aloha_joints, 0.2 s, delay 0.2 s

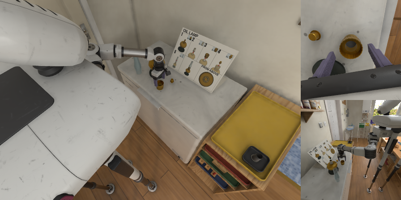R joints -69 101 100 118 85 76 -138, 663 90 74, 0 0 -100, -100 -2 0, 78. Torso joints 688. Base. Camera 131 -335 818, 40 42 -82, 62 -78 -9
[-1.210, 1.767, 1.750, 2.052, 1.477, 1.327, -2.401, 0.71, 0.688, 0.000, 0.000, 0.000]

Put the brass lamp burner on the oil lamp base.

[-1.198, 1.728, 1.814, 2.044, 1.540, 1.287, -2.410, 0.71, 0.688, 0.000, 0.000, 0.000]
